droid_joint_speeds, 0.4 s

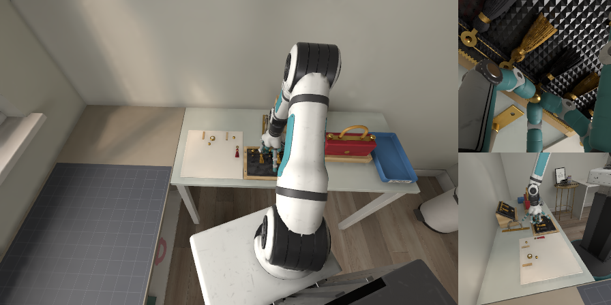R joints 28 53 103 0 24 -86, 508 -235 33, 0 0 -100, 53 85 0, 11, tips 0 -13 132, 108 -35 134, 8 11 133, -8 11 133, -108 -35 134. Torso joints 750. Camera 10 161 924, 52 -19 -83, -34 -94 0

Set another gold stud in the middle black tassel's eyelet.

[0.00, 0.03, -0.02, 0.00, -0.01, 0.00, 0.95, 0.000, 0.000, 0.000, 0.000, 0.000, 0.000, 0.000, 0.000, 0.000, 0.000, 0.000, 0.000, 0.000, 0.000, 0.000, 0.000]
